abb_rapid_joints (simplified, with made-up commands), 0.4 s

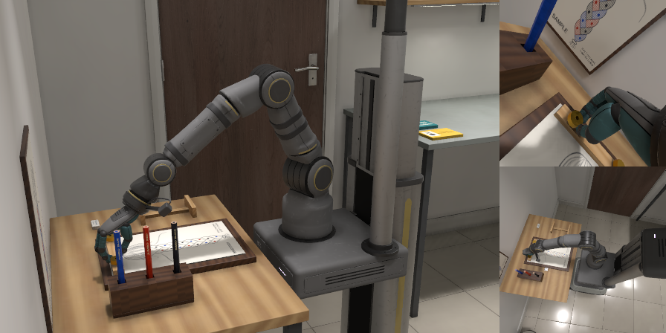R joints -20 19 -14 108 12 13 -7, 556 67 43, 5 1 -100, 100 7 5, 8, tips 5 30 101, 13 54 104, 3 49 103. Torso joints 429. Base. Camera 638 1173 613, -32 -89 -32, -94 34 -1
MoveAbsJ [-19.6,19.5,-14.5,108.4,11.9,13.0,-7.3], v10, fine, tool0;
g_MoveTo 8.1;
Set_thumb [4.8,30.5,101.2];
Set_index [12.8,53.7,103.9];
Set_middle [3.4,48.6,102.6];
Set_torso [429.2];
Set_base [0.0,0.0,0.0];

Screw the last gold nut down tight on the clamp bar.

MoveAbsJ [-30.2,19.9,-23.7,108.7,3.0,12.8,8.2], v150, fine, tool0;
g_MoveTo 0.0;
Set_thumb [15.6,57.5,87.7];
Set_index [16.9,30.3,94.8];
Set_middle [4.4,39.3,99.7];
